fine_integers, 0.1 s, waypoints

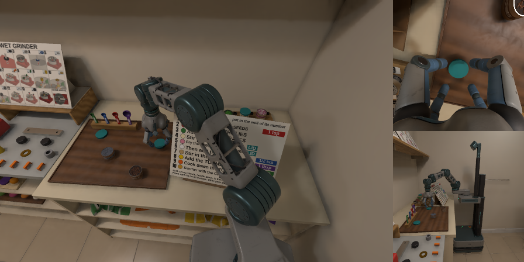R 540 397 921, 0 0 -100, 44 90 0, 73, tips 0 -46 157, 46 0 157, 0 46 157, -46 0 157. Base. Head 5 48. Camera 19 170 1566, 67 6 -74, 9 -100 0
53991,39679,92096,-7012,-30599,25,7324,0,-4613,15744,4585,0,15742,0,4611,15749,-4646,0,15747,0,0,0,888,8369

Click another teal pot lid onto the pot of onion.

54116,39624,89498,-7004,-30595,25,7071,0,-4513,15744,4485,0,15742,0,4515,15746,-4551,0,15744,44,0,0,867,8362
